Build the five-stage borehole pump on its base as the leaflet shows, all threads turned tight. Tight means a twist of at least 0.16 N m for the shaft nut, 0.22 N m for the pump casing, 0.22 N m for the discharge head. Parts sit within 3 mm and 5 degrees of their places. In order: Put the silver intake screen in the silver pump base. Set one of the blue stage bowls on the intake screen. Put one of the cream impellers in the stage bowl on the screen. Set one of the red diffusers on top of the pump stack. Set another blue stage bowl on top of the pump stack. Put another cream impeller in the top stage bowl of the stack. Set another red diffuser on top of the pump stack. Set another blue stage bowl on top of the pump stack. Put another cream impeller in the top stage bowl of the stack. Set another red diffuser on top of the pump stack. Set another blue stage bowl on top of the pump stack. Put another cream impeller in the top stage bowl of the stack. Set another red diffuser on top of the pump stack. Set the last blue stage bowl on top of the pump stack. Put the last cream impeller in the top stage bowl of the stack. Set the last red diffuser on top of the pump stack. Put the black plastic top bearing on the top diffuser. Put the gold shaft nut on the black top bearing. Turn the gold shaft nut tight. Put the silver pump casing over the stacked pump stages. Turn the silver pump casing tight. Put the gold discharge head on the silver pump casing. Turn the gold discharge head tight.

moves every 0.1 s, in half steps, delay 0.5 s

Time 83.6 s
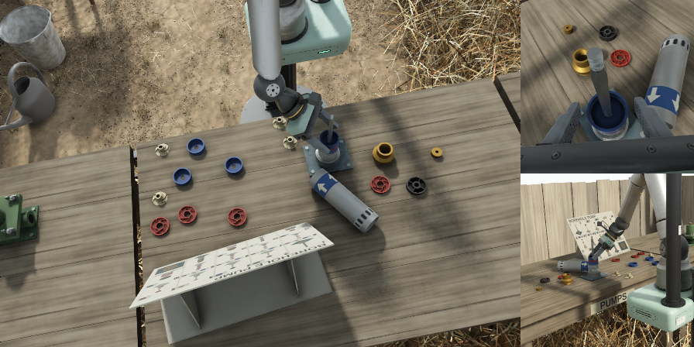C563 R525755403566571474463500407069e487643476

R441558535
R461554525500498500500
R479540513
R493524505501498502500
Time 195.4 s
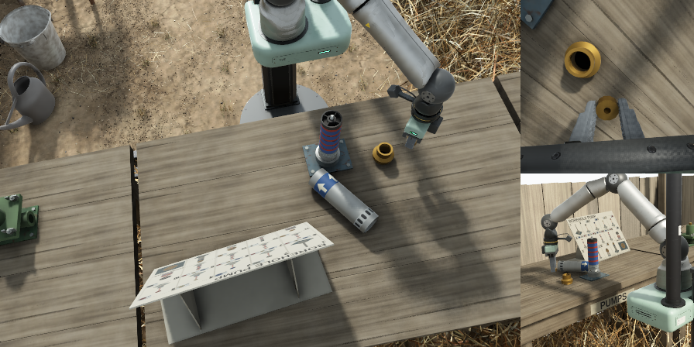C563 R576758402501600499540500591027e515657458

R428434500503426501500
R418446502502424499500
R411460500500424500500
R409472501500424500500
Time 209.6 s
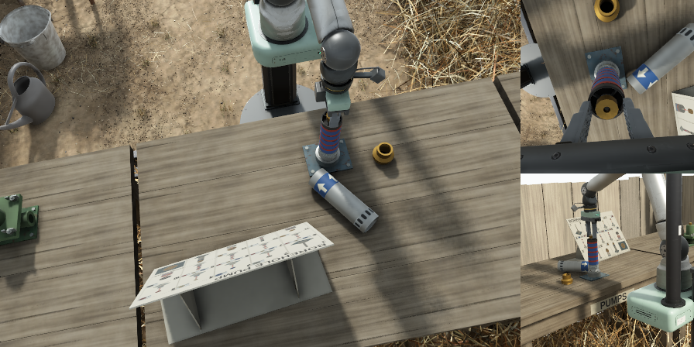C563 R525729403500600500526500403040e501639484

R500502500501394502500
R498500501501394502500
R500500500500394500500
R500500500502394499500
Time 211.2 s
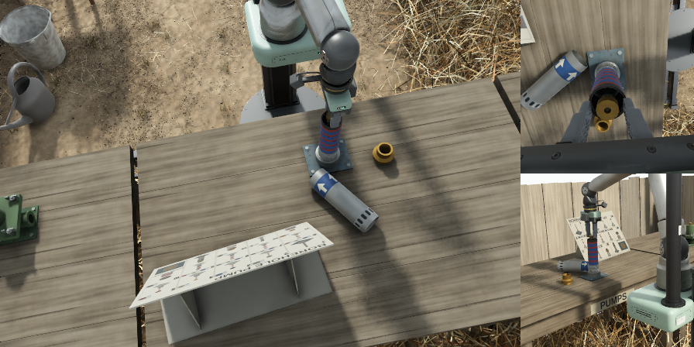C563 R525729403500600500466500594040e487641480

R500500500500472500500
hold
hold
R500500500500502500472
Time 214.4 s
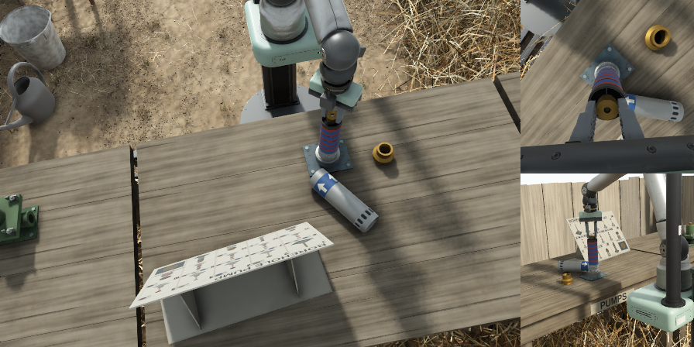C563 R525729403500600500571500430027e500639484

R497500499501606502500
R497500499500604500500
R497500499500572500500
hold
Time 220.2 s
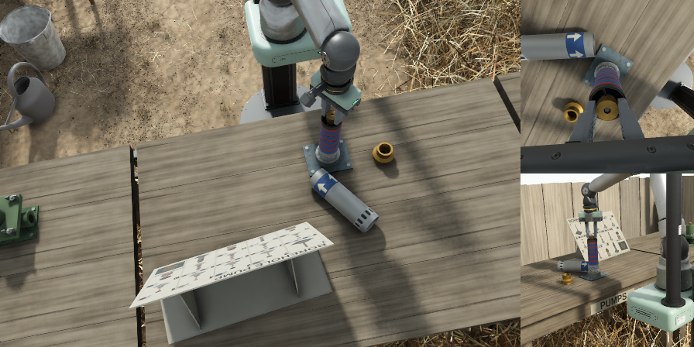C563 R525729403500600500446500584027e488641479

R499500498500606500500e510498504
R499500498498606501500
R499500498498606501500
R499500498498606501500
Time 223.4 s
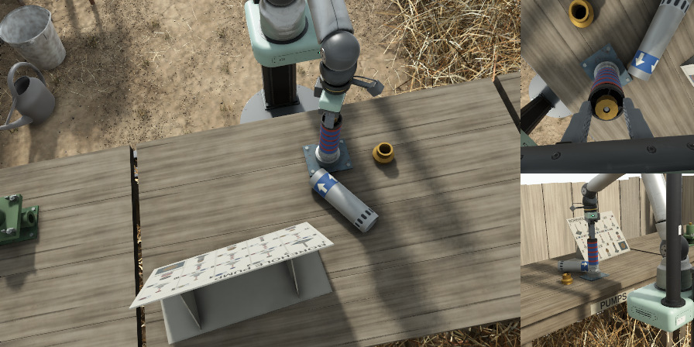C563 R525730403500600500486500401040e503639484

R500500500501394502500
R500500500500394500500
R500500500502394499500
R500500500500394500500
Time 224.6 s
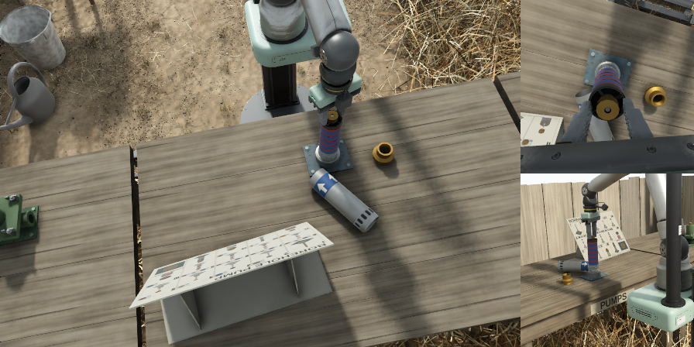C563 R525730402500600500576500565040e494640482

R500500500500394500500e475508491
R500500500500394500500
R500500500500396500500
R500500500500394500500
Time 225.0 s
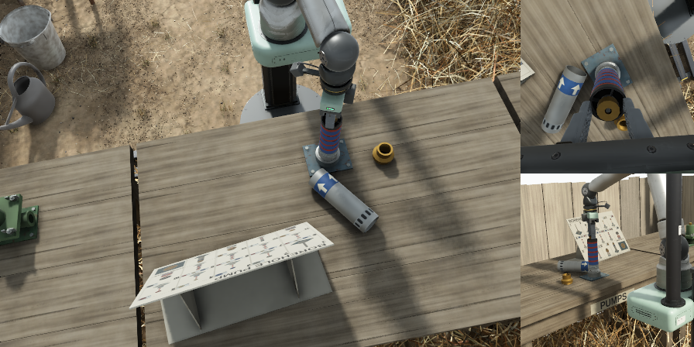C563 R525730403500600500506500600040e490641481

R500500500500396500500
R500500500500430500500
R500500500500474500500
hold
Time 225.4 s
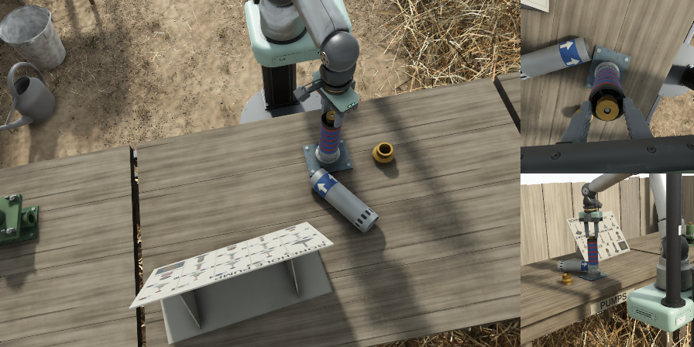C563 R525730403500600500432500573040e485643478

hold
R500500500500500500472
hold
hold
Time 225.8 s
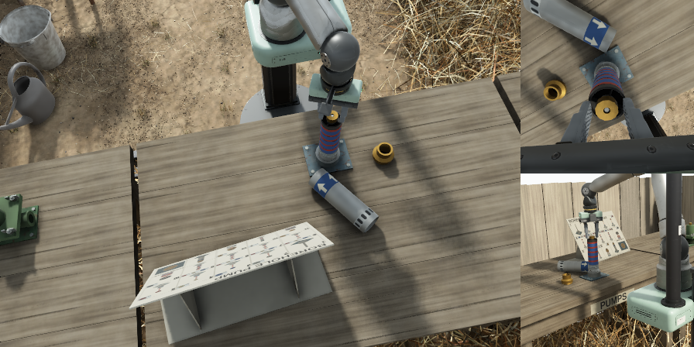C563 R525730403500600500402500521040e481644477

hold
R500500500500516500500
R500500500500556500500
R500500500500588500500
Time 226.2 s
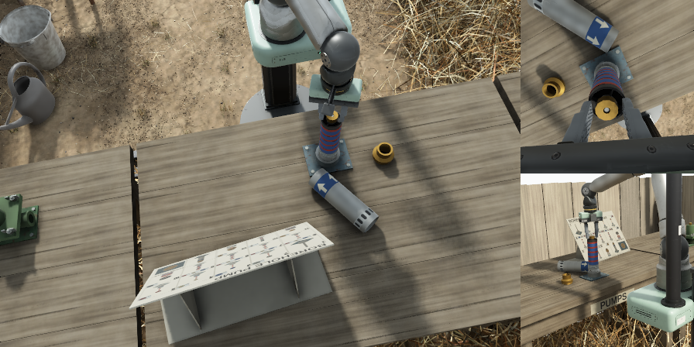C563 R525730403500600500402500520027e481644477

R500500500500600500500
R500500500500602500500
R500500500498602501500e518494508
R500500500498600501500
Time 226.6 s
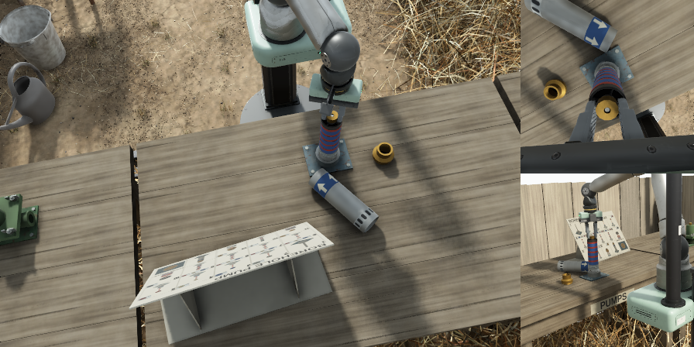C563 R525730403500600500408500539027e483643478

R500500500500602500500
R500500500500602500500
R499500498500602500500
R499500498500602500500
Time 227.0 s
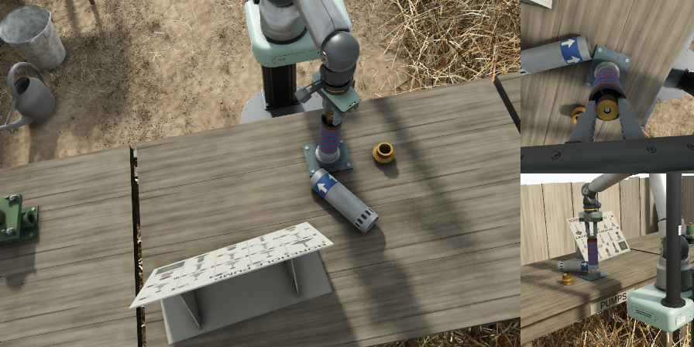C563 R525730403500600500460500592027e488641480

R499500498500600500500
R499500498500602500500
R499500498498602501500
R499500498498602501500
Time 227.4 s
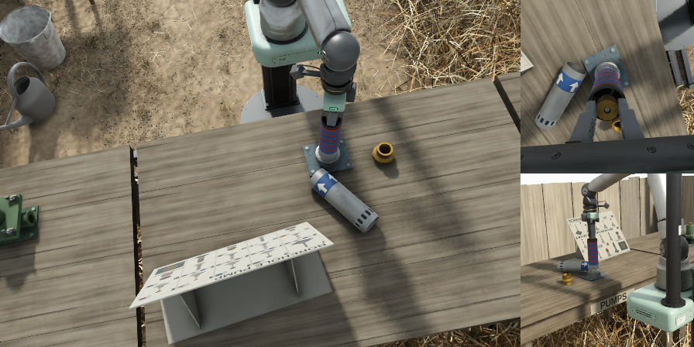C563 R525730403500600500536500593027e492640481

R499500498500602500500
R499500498500602500500
R499500498498602501500
R499500498498602501500
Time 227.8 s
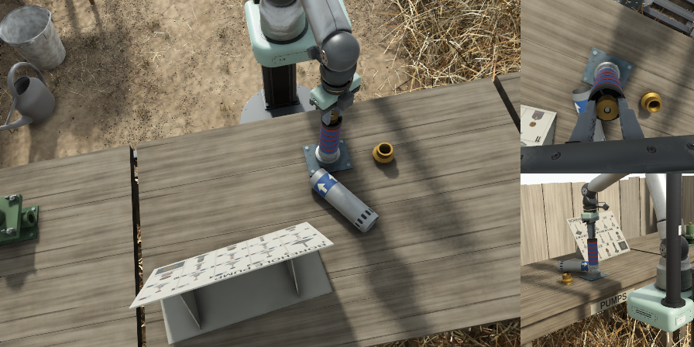C563 R525730403500600500591500542027e496640482

R499500498500600500500
R499500498500600500500
R499500498500596500500e503500501
R497500499500590500500
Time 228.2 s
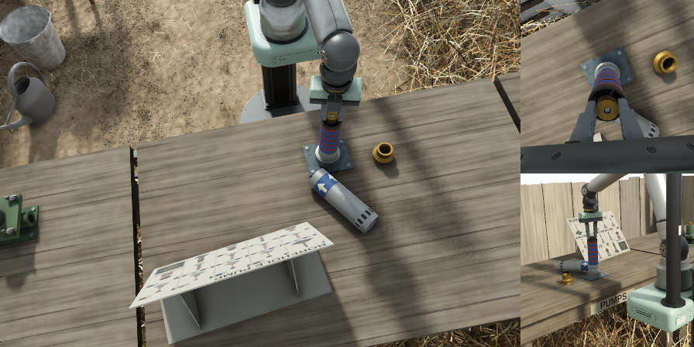C563 R525730403500600500594500467027e499639483

R497500499500582500500
R497500499498576501500
R499500498500568500500
R502500499500562500500
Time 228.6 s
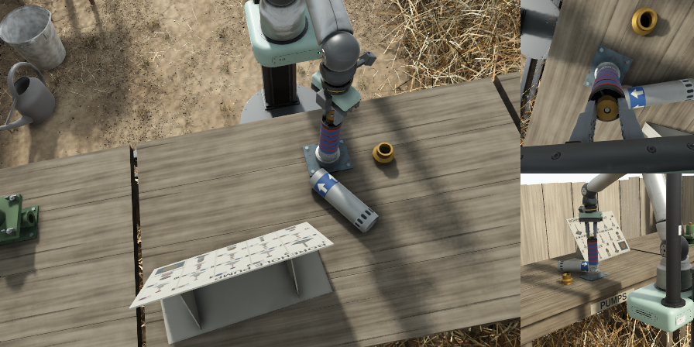C563 R525730403500600500547500412027e501639484

R502500499500552500500
R502500499498538501500
R499500498500520500500
R499500498500506500500
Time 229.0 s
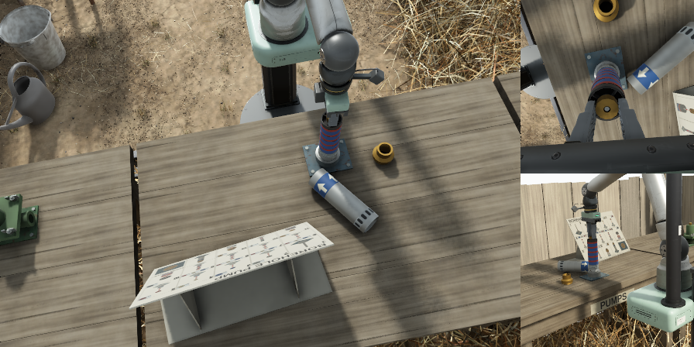C563 R525730403500600500493500400028e502639484

hold
hold
R499500498500518500500
R499500498500532500500
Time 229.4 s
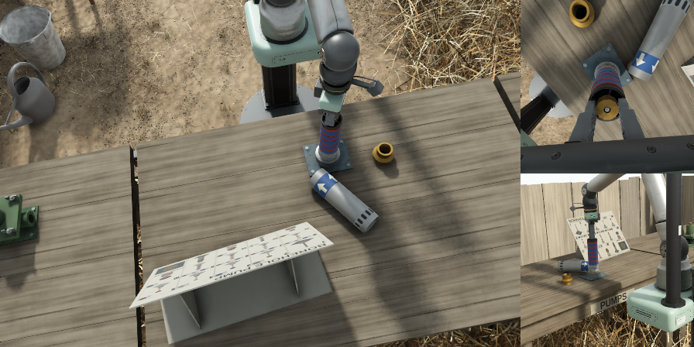C563 R525730403500600500465500406027e503639485

R499500498500526500500
hold
hold
R501500497498502501518
hold
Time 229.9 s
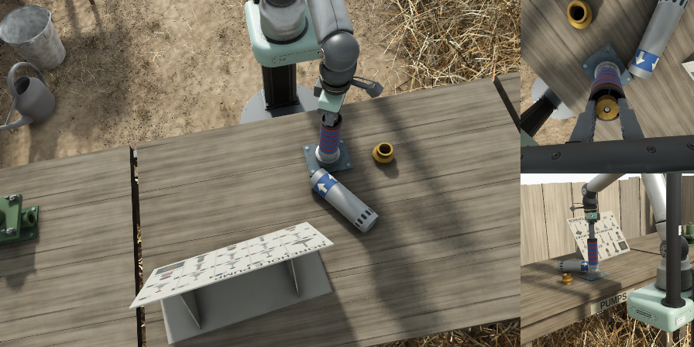C563 R525730403500600500457500410028e504639485

hold
hold
hold
R500490500500498500500
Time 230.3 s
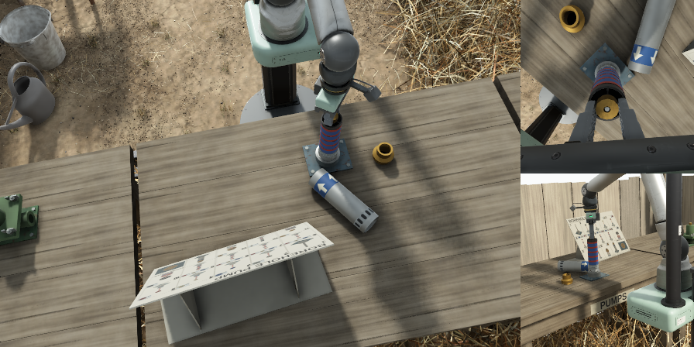C563 R525730403500600500451500413027e504639485

R498478496501490502500
R496468484502470504500
R493468473502450506500
R488476462503432507500
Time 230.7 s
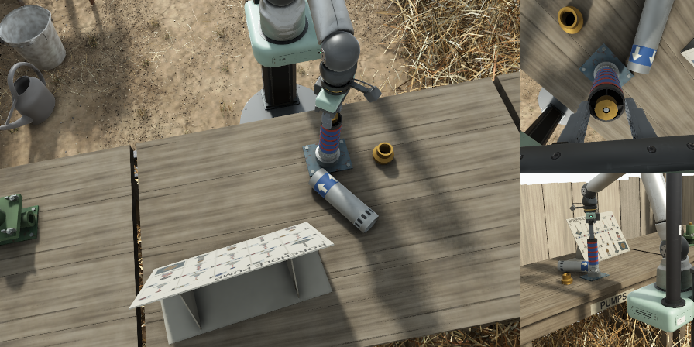C563 R525730402500600500450500413045e504639485

R485486454502418510539
R483496449500412511500
R482504447498412512500
R480514441496412510500
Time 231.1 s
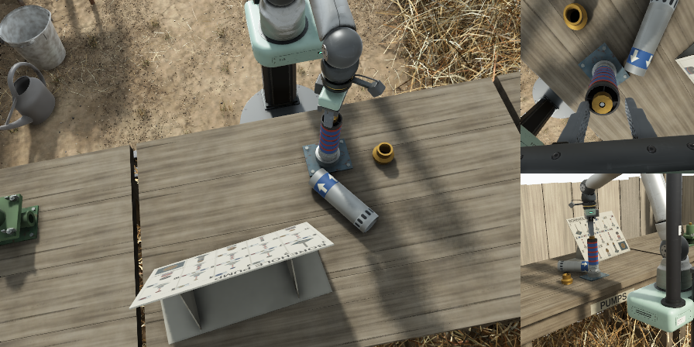C563 R524724399497600500470499405045e504640483

R478520438493414509500e480516467
R477530436492414508500
R480542437492414508500
R489554442490414506500
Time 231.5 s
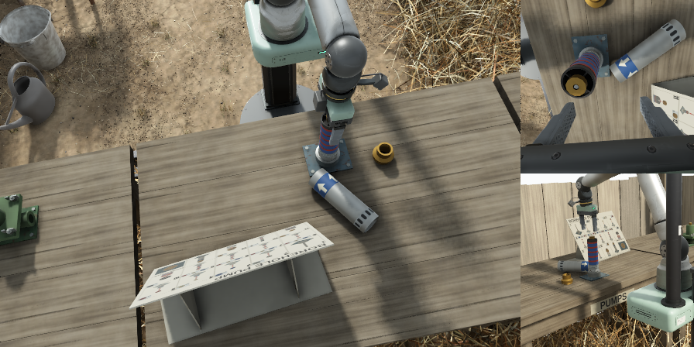C563 R520722389490599497533500406084e503643475

R500562452489414505500
R515566468490414502500
R530568479489414500500
R542566491488414498500e455524475
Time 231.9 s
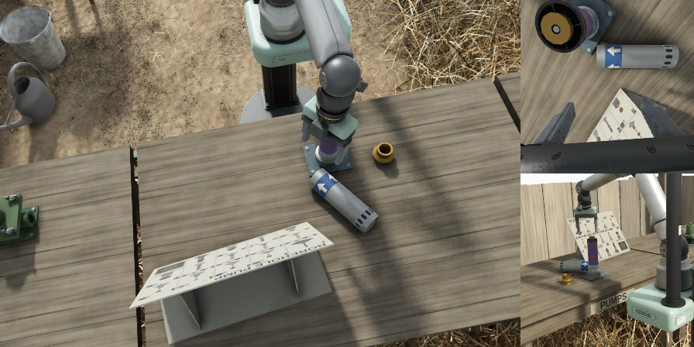C563 R516729375490598485584500445084e498647468

R550566501490416498500
R548564506491426495500
R542558506491440495500
R526544506495462498500
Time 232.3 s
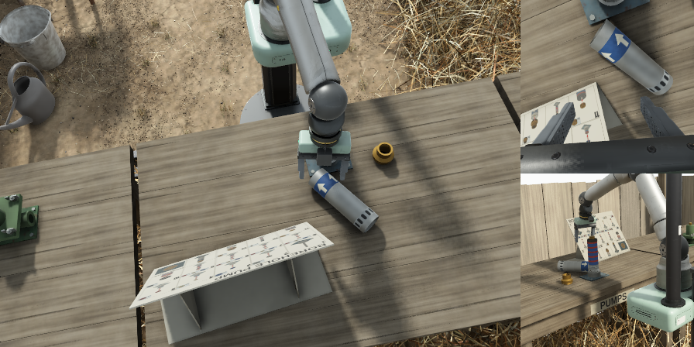C563 R519743367502597474600500508084e492652462

R515530505497480499500
hold
R500504500
hold
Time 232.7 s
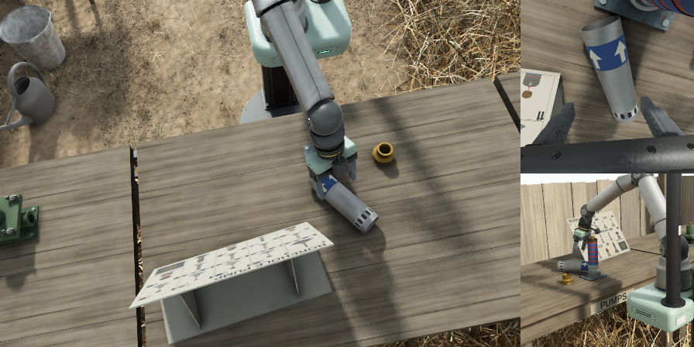C563 R529757367520594473580500560084e482659455

hold
R498520501
R500540500
R502552499
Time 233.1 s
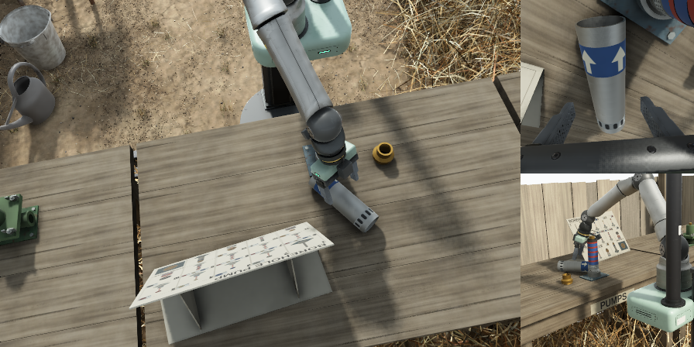C563 R531761368523594474575501567084e481661453

R503552501
R500550500500498500500
R500544500
R500532500
R501520502
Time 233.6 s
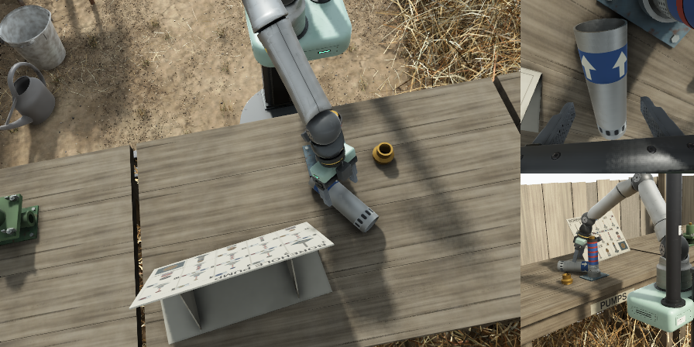C563 R531767368523594474575500566084e482664450

R500510500
hold
hold
hold
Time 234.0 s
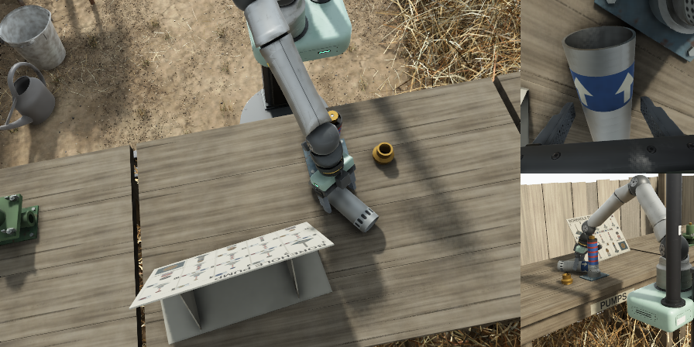C563 R531777368523594475574500567084e482669446

R498500501500500500460
R498500501500500500460
R500500500500500500475
hold
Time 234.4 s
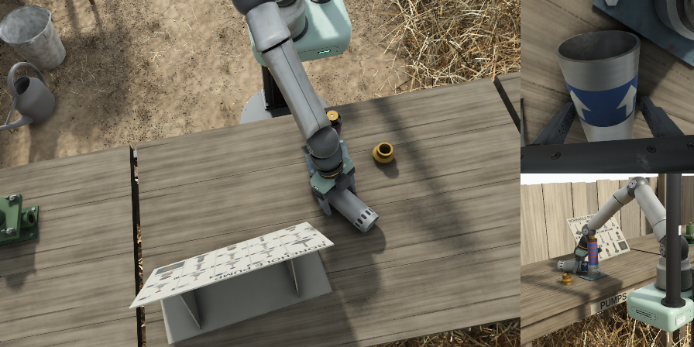C563 R531779368523594474574500567084e482669446

R500494500
R500482500
R499460498503504503500
R493434494507508506500
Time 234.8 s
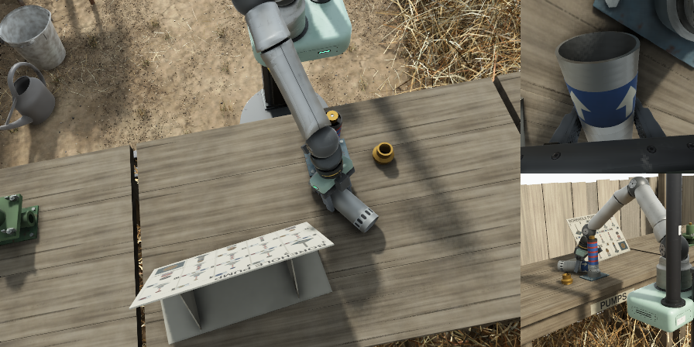C563 R531779368523594474574500567058e482669446

R487416490513516510500e514476518
R479412487520524516500
R476416484527530517500
R477422486529534518500
R476430490530536515500
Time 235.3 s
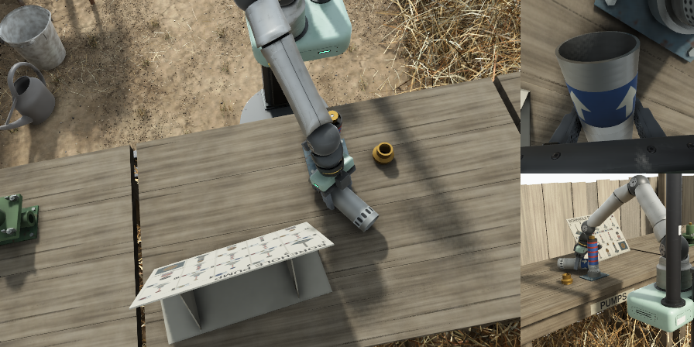C563 R530771367520595476576500565058e484666448

R481434495530538514500
R483436501528540510500
R489436509527542508500
R492436516524544505500
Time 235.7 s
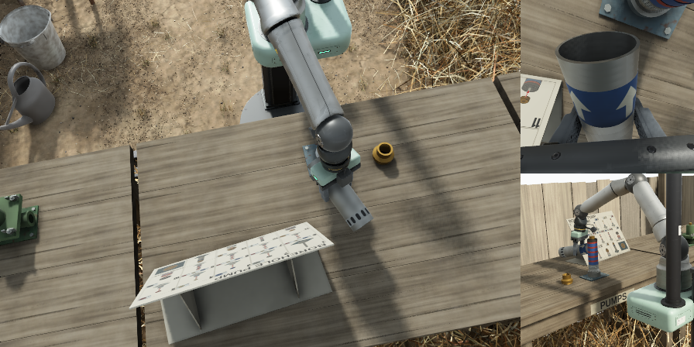C563 R525753364504600492588500547058e490665448

R499436522520546502500
R503434533517548499500
R508434540514548498500
R511434547512548497500
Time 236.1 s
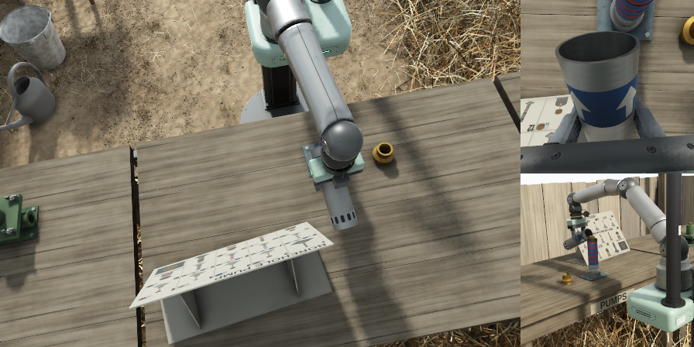C563 R521739365498599514598500518058e497671443

R513436551512548497500
R515440557513548495500
R516444558516548491500
R515450557519544488500
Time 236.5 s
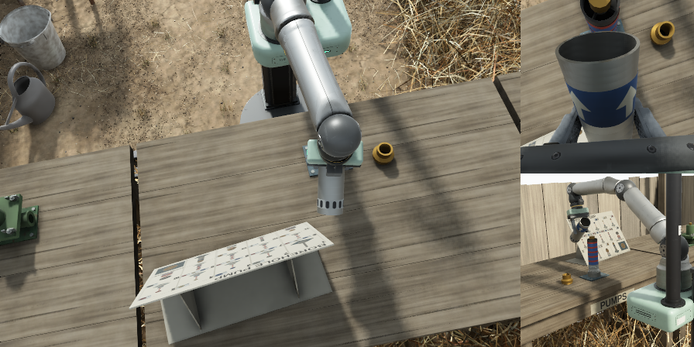C563 R522725372505596527598500482058e498670444

R513456553521540483500e468466537
R512462549526538478500
R510468544528536473500
R509474537526530469500
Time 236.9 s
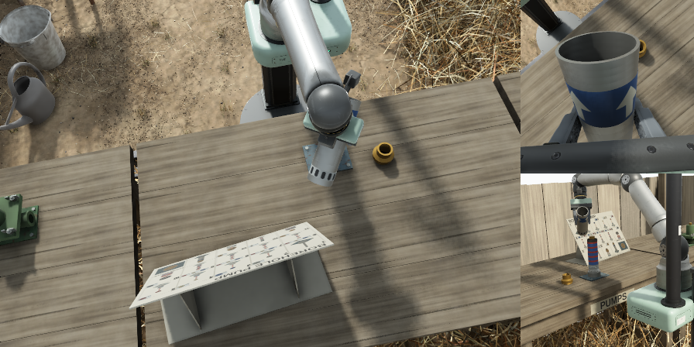C563 R525712384520592532585500448058e495659453

R508476534525528466500
R506480530526526463500
R503482527525524461500
R501486523521522463500
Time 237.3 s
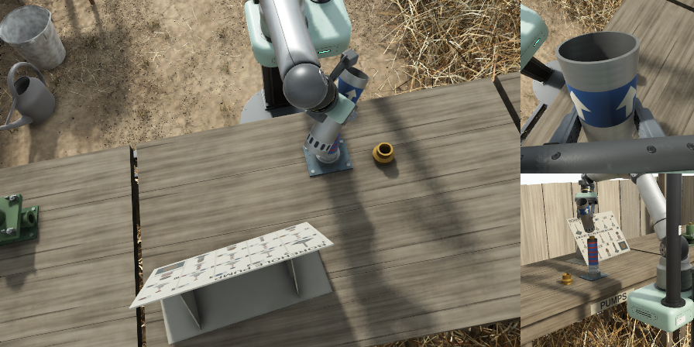C563 R528704395544581539566500425058e488653461

R501490519518520464500
R501496513512514471500
R499500507509508481500
R498502505504504490500
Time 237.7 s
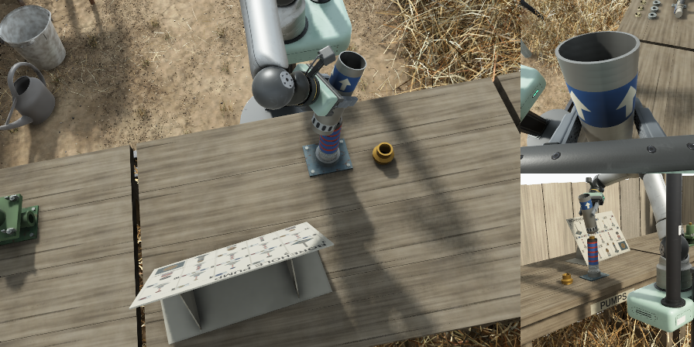C563 R530699402571557541550500413058e481650466

hold
hold
hold
hold
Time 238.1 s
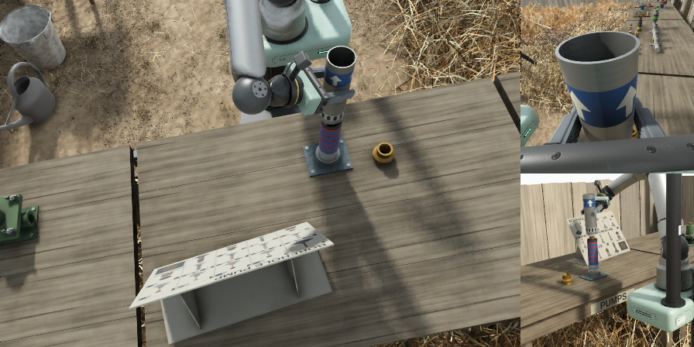C563 R530698405586536537540500408058e476650469

R500504500
R502508499
R502510499
R500510500
R498510501
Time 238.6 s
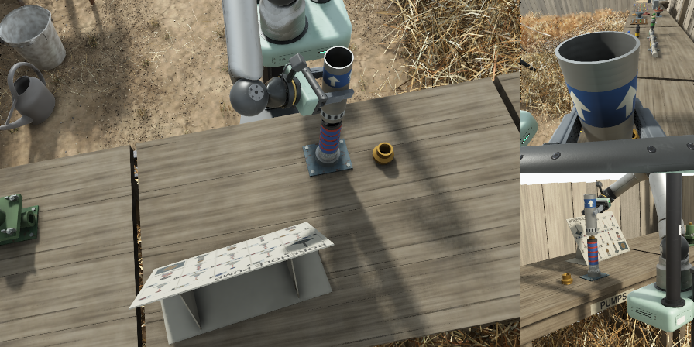C563 R530698405586534537539500408058e476650469

R500510500
R500510500
R500510500
R498510501
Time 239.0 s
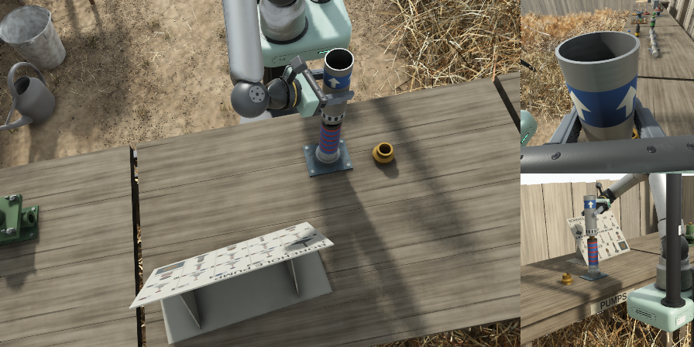C563 R530700405586535537539500408058e476650469

R500510500
R499510498
R500510500
R500508500
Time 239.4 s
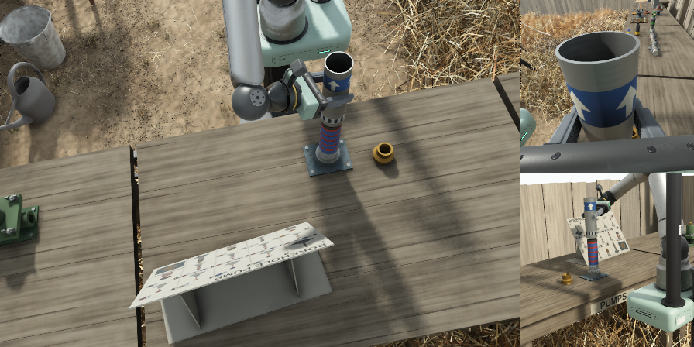C563 R530703405586535537539500408058e475651468

hold
hold
hold
R500510500
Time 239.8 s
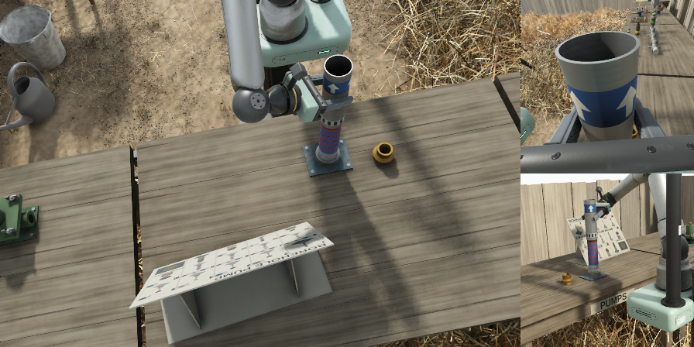C563 R530705405586535537539500408058e475651467

R500524500
R498534501
R498538501
R500540500
